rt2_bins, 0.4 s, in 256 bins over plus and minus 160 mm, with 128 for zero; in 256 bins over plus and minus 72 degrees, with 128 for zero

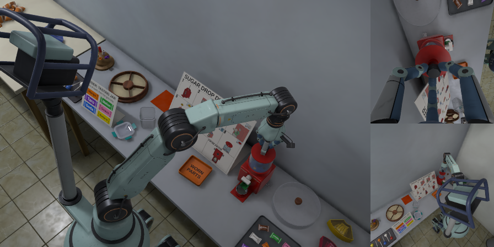R 493 -261 263, -2 -1 -100, -74 67 1, 23, tips 0 -17 146, 20 11 146, -16 10 146. Base. Camera -220 -511 1324, 44 41 -80, 69 -72 1

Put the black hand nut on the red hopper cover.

0 128 128 122 128 128 124 241 129 129 128 125 127 126 130 127 127 128 128 128
